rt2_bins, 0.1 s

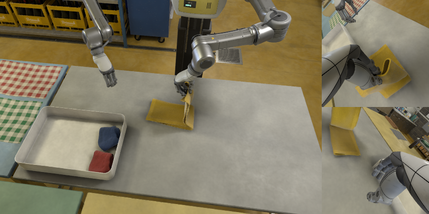R 583 -403 166, 0 0 -100, 78 63 0, 44, tips 14 20 134, 24 81 136, 6 81 135, -12 81 131. L 642 -5 212, 4 28 -96, 9 96 28, 0, tips 17 -39 135, 26 -54 136, 10 -56 137, -11 -52 132. Base. Camera 1423 -20 1065, -61 -9 -79, -15 99 1

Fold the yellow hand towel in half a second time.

0 128 128 128 128 128 128 147 128 128 128 128 128 128 128 128 128 128 128 128 128 132 125 128 128 128 255 128 127 128 128 128 128 128 128 128 128 128 128 128 128 128
